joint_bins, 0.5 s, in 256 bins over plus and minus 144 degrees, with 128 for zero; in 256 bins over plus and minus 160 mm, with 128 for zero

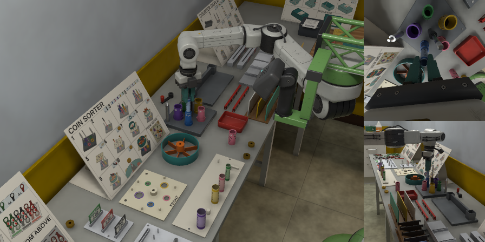R joints 47 98 -94 80 -81 87 71, 870 -42 154, 0 0 -100, -62 -79 0, 18. Torso joints 338. Base. Camera 274 1164 1098, 36 -70 -62, -89 -45 -1

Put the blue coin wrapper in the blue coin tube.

128 124 126 128 124 125 128 33 129 128 128 128
